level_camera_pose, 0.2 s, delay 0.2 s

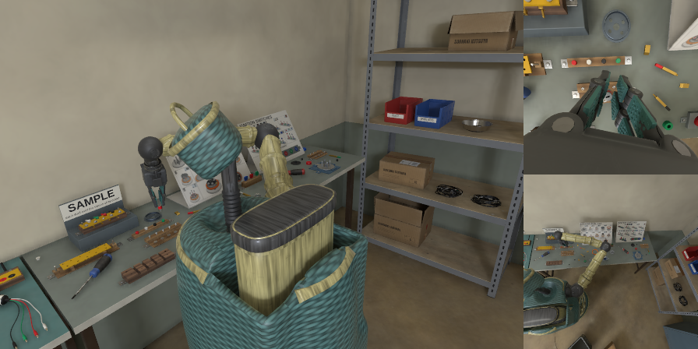R -445 591 1205, -11 98 18, 89 1 46, 15. Base. Camera 735, -2 39 92, 100 6 0
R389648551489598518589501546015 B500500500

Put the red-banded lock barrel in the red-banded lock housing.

R413648561492598519592500539010
